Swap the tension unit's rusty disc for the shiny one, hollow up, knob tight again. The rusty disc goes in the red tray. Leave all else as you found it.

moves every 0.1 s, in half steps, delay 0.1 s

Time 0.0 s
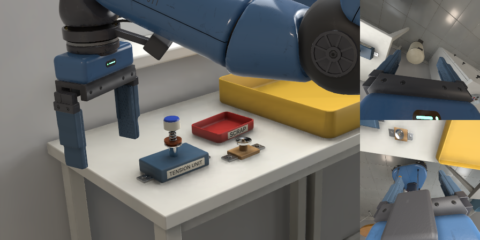C520 R553569509500600500555500584094e615535463 L470570427500600500445500416094e536528384

hold
B503499500
B509495500
B517491500
B524488500
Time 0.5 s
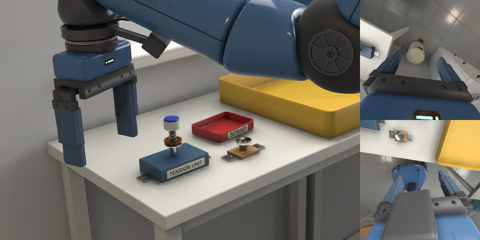C520 R553569510500600501555500584094e614535464 L470570428500600500445500416094e535528386

B527487500
B525488500
B519491501
B510495501
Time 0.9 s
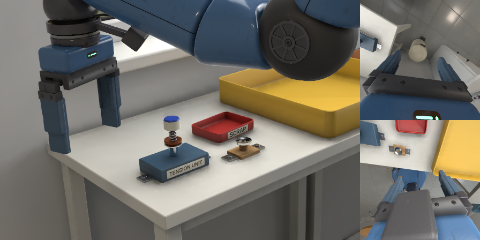C520 R545570522500600500555500584094e608535475 L462571441500600499445500416094e529528396

hold
hold
hold
hold
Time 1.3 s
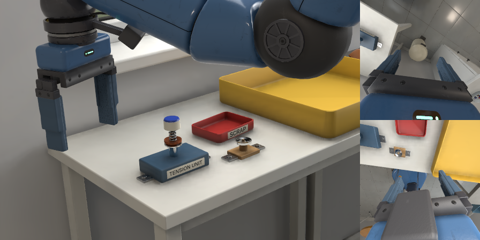C520 R545569522500600500555500584094e606535477 L462570440500600500445500416094e528528398

L496502505
hold
hold
hold
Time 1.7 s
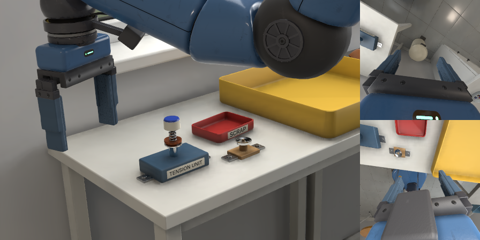C520 R545570523500600500555500584094e606535477 L462571441500600500445500416094e528528398

hold
hold
R487506512500500500460 L509502518500506500460
R470514530500500500460 L517506539500514500460
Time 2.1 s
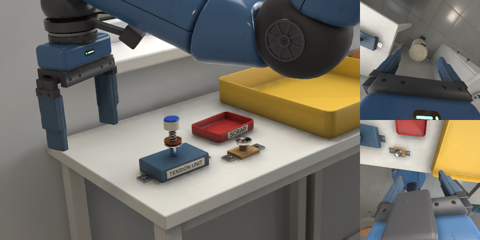C520 R545569523500600500555500584094e606535477 L462570441500600500445500416094e528528398

R452524546500500500460 L526508561500522500460
R441528558 L534510575500526500500
R438528560500500500460 L541512584500530500460
R441526555 L545510589500532500470
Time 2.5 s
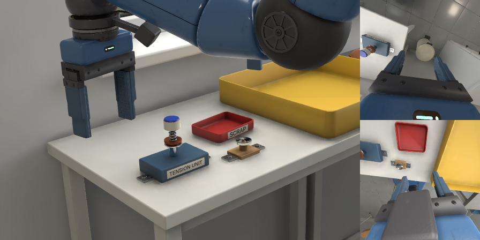C520 R534575533500600500555500584058e597532484 L469573455500600500431500427068e529527403

R454520542 L547510592502534499500
R472512529 L546512591502534499500
R486506515 L546512591501534502500
L545510592501534502500
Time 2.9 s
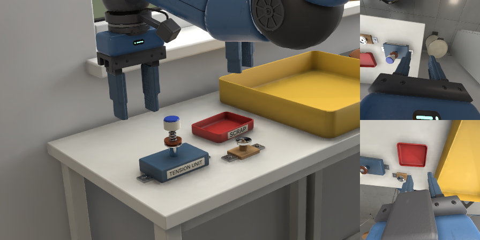C520 R525579542501600500555500584040e588528492 L479575475500600500415500447046e529524413

L545510592502532499500
L543510586502530499500
L532514566500524500500
L521520541500518500500
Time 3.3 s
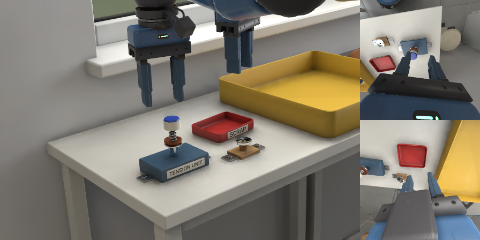C520 R525579542500600500555500584040e587527493 L488578495500600500405500469046e530518425

L511526522
L506528511
L502518503503500500500
hold
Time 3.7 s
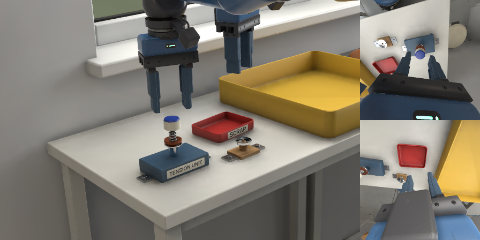C520 R525579542500600500555500584040e587527493 L491584499500600500403500475046e529514430

hold
hold
L499516498
L499532498
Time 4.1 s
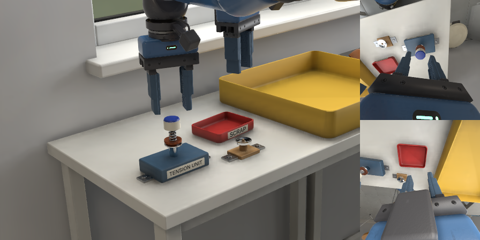C520 R525579542500600500555500584040e587527493 L491584499500600500403500475046e530514430

L500536500
L498530501
L500516500500500500500
hold
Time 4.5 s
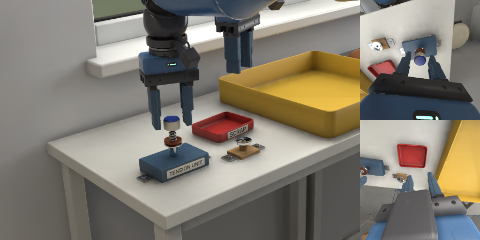C520 R525579542500600500555500584040e587527493 L490592499500600500403500475046e529513432

hold
L500500500500500500460
L500500500500500500460
L500498500500500500460
hold
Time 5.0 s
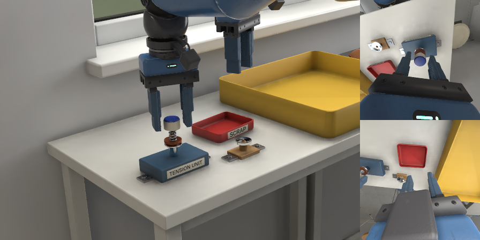C520 R525579542500600500555500584040e587527493 L491592499500600500403500475045e528512432

L500500500500500500461
hold
L502500499500494500500
L502500499500456500500
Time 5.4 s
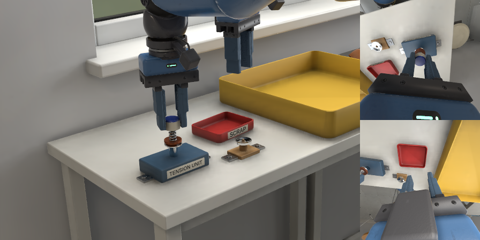C520 R525579542500600500555500584040e587527493 L490592499500600500403500474027e528512432

L502500499500418500500
L500500500500400500500
L500500500500398500500
L500500500500396500500
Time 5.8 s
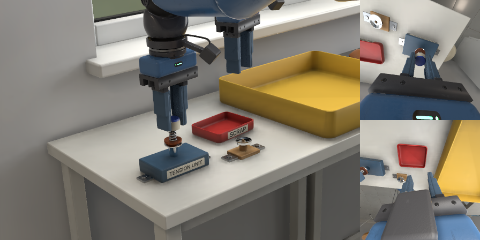C520 R525579542500600500555500584040e587527493 L490592499500600500428500430027e528512432

L500500500500396500500
L500500500500398500500
L502500499500396500500
L502500499500396500500
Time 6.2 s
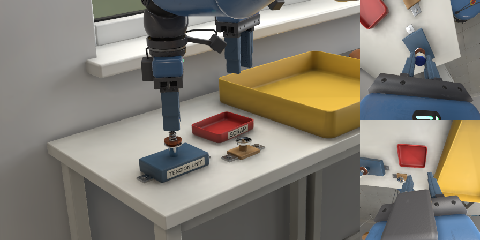C520 R525579542500600500555500584040e587527493 L490592499500600500508500400027e528512432

L502500499500396500500
L500500497500398500500
L500500497500398500500
L500500497500396500500
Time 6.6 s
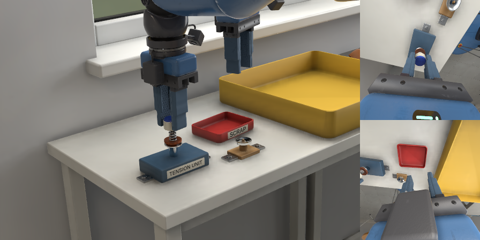C520 R525579542500600500555500584040e587527493 L490592499500600500576500435027e528512432

L502500499500396500500
L502500499500396500500
L502500499500404500500
L500500497500442500500
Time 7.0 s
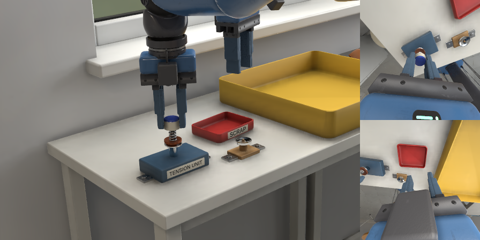C520 R525579542500600500555500584040e587527493 L490591499500600500600500499027e528512432

L500500497500480500500
hold
hold
L502500499500500500510
hold
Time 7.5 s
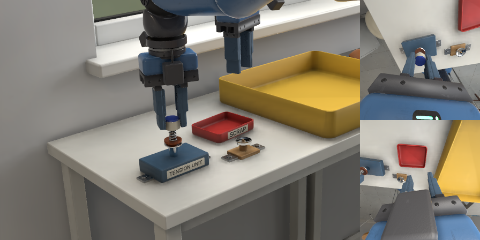C520 R525579542500600500555500584040e587527493 L490591499500600500597500525027e528512432

hold
hold
L500498500500508500500
L500498500500546500500
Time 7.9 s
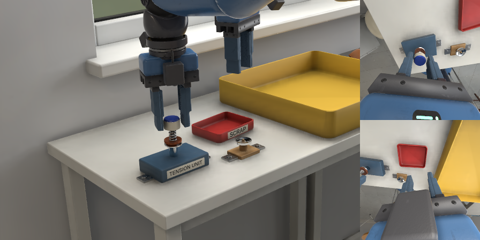C520 R525579542500600500555500584040e587527493 L491592499500600500597500525037e528512432

L500498500502586499500
L500500500502604499500
L500500500500608500500
L500500500501610502500
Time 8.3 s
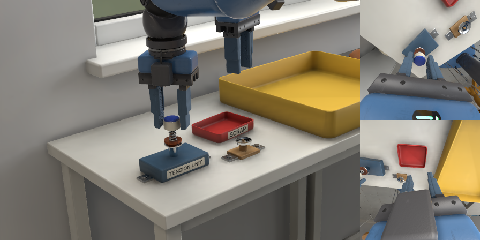C520 R525579542500600500555500584040e587527493 L491592499500600500592500462037e528512432

L500500500500608500500
L500500500500608500500
L500498500500608500500
L499500498500608500500
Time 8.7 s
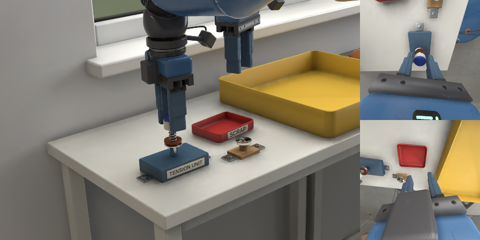C520 R525579542500600500555500584040e587527493 L491592499500600500534500406037e528512432

L500498500500608500500
L500498500500608500500
L502500499500608500500
L502500499500608500500
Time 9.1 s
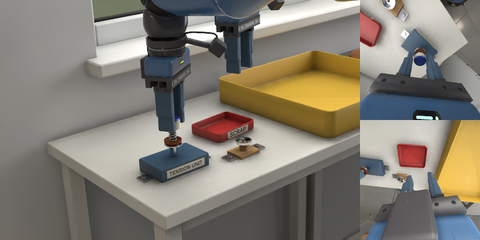C520 R525579542500600500555500584040e587527493 L490592499500600500455500411037e528512432

L500500500500610500500
L500500500500608500500
L500498500500608500500
L500498500500608500500
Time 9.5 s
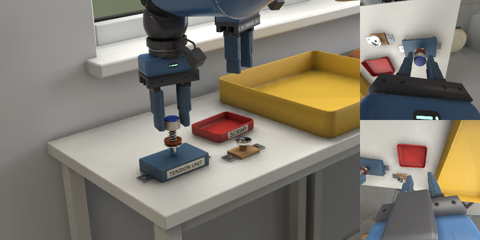C520 R525579542500600500555500584040e587527493 L490592499500600500407500463037e528512432

L500500500500608500500
L500500500500608500500
L500498500500608500500
L500498500500608500500
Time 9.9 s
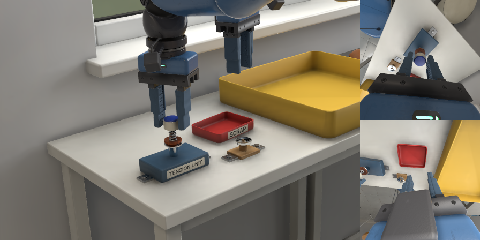C520 R525579542500600500555500584040e587527493 L490592499500600500410500543037e528512432

L500500500500608500500
L502500499500608500500
L502500499500608500500
L500500500500610500500
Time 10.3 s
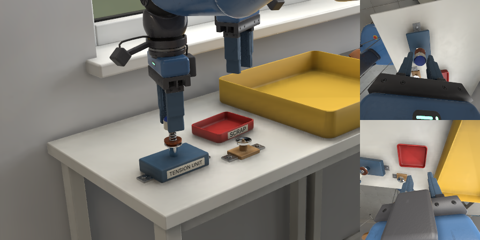C520 R525579542500600500555500584040e587527493 L491592499500600500479500598037e528512432

L500498500500610500500
L500498500502608499500
L500500500502600499500
L499500498500562500500
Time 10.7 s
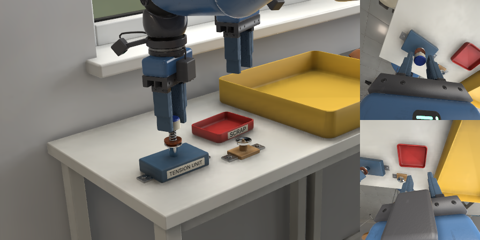C520 R525579542500600500555500584040e587527493 L490592499501600500557500582037e528512432

L500500500500522500500
hold
hold
L502498499501500502463
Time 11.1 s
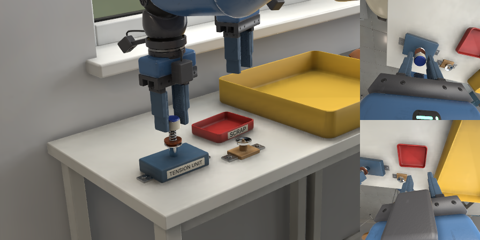C520 R525579542500600500555500584040e587527493 L490592499501600500572500570037e528512432

hold
hold
hold
L500500500500492500500
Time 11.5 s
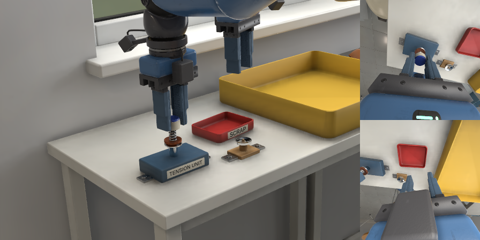C520 R525579542500600500555500584040e587527493 L491592499500600500572500570028e529512432

L500500500500454500500
L500500500500412500500
L500500500499396498500
L500500500499392498500
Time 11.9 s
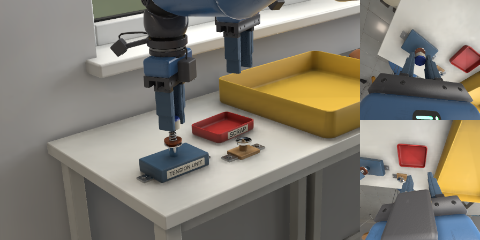C520 R525579542500600500555500584040e587527493 L491591499500600500535500594028e529512432

L500500500500392500500
L500500500500392500500
L499500498500392500500
L499500498500392500500
